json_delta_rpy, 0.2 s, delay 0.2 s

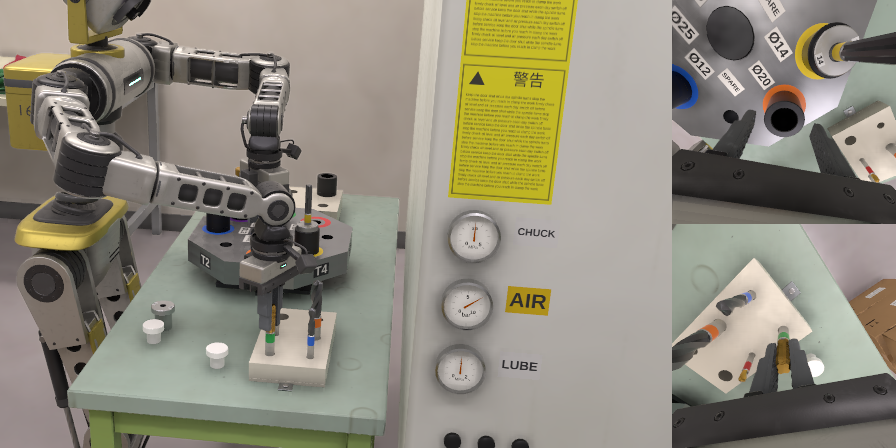R 457 -377 99, 0 0 -100, -44 -90 0, 14. L 389 -68 154, 0 0 -100, 68 -73 0, 68. Base. Camera 668 -1637 767, -8 93 -36, 99 10 5

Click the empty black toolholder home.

{"right": {"grip": 0.00}, "left": {"position": {"x": -0.1, "y": 0.3, "z": -12.4}}}
